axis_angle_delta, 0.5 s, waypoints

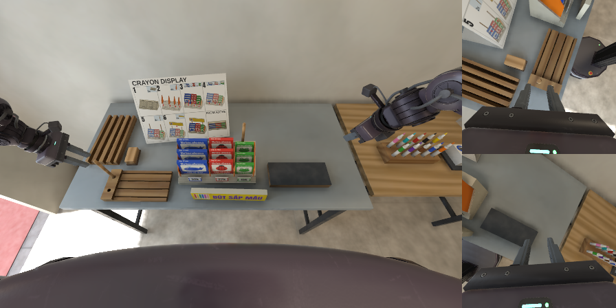R 512 -397 291, 38 0 -92, 52 -83 22, 34. L 475 529 189, 11 -39 -91, -96 -27 0, 33. Base. Head 0 57. Camera 125 1 774, 54 0 -84, 0 -100 0

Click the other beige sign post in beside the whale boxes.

right position: 0.0 0.0 0.0; rotation: 1.00 -0.04 0.01 0.1
left position: 0.6 -2.3 -4.7
base: 0.0 0.0 0.0
